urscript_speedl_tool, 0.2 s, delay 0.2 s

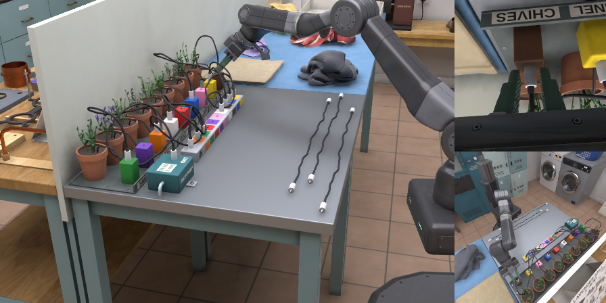R -39 560 1821, -63 75 20, -29 0 -96, 22. Base. Camera 640, -1 43 90, 100 3 0

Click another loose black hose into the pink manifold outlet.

speedl(in_tool([0.005, 0.000, -0.103, -0.01, 0.03, -0.02]), a=5)
rq_move(201)
set_base([0.000, 0.000, 0.00])
